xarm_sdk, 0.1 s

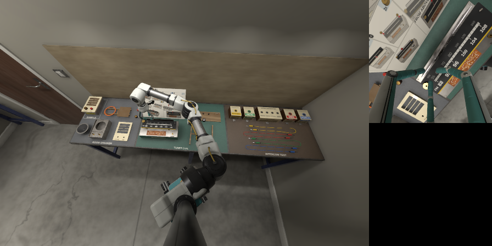R 656 -92 151, 1 -1 -100, -83 56 -1, 35, tips 0 -24 199, 21 12 200, -21 12 200. Base. Head -35 62. Camera 37 -41 1080, 38 -26 -89, -57 -82 0
arm.set_servo_cartesian([656.2, -91.8, 150.6, -179.2, 0.2, -124.0])
arm.set_gripper_position(172)
arm.move_thumb(0.0, -23.9, 199.5)
arm.move_index(20.8, 11.9, 199.8)
arm.move_middle(-21.0, 12.3, 199.6)
base.move(0.0, 0.0, 0.0)
head.move(-34.7, 62.1)

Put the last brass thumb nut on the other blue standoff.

arm.set_servo_cartesian([628.0, -171.7, 174.2, -178.3, -0.3, -125.0])
arm.set_gripper_position(173)
arm.move_thumb(0.0, -24.2, 199.4)
arm.move_index(20.9, 11.9, 199.6)
arm.move_middle(-21.0, 11.9, 199.2)
head.move(-34.6, 62.2)
